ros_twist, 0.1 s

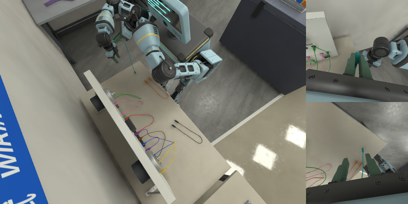R 417 -267 231, -17 16 -97, -71 -71 1, 44. L 417 -156 512, 64 -38 -67, -51 -86 0, 11. Base. Camera 625 494 1133, -22 -30 -93, -80 60 -1

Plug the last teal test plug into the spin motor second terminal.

right_twist: {linear: {x: 0.014, y: 0.042, z: -0.028}, angular: {x: 0.41, y: 0.31, z: -0.51}}
right_gripper: {position: 0.044}
left_twist: {linear: {x: 0.011, y: 0.027, z: 0.141}, angular: {x: 0.00, y: 0.00, z: 0.00}}
left_gripper: {position: 0.000}
cmd_vel: {linear: {x: 0.000, y: 0.000}, angular: {z: 0.00}}
